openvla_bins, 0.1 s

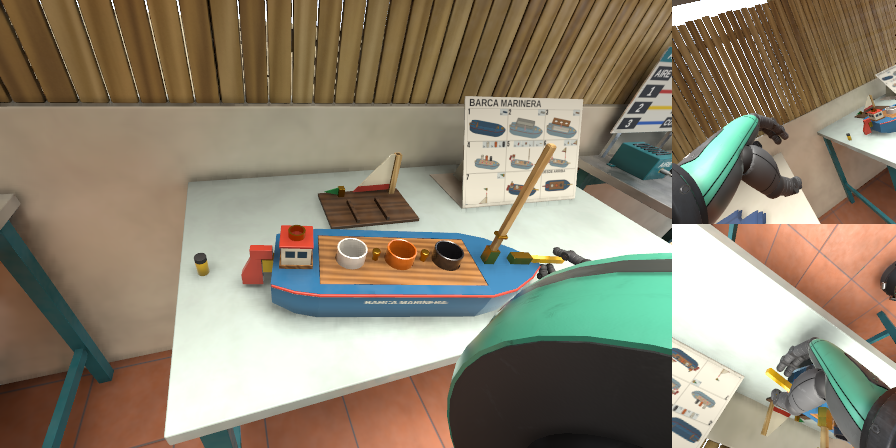R 425 74 606, -22 -60 77, -11 80 59, 27, tips 15 26 124, 23 67 125, 6 67 125, -10 40 65, -21 40 58. L -517 142 -44, 18 21 96, 2 98 -22, 61, tips 15 -9 124, 23 -84 125, 7 -84 125, -10 -40 66, -21 -39 59. Base. Head -40 32. Camera 479, 10 -78 -62

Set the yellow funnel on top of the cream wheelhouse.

130 130 124 128 128 128 71 128 128 128 128 128 128 128 128 128 128 128 128 128 128 128 128 128 128 128 128 128 161 128 128 128 128 128 128 128 128 128 128 128 128 128 128 128 128 128 128 128 128
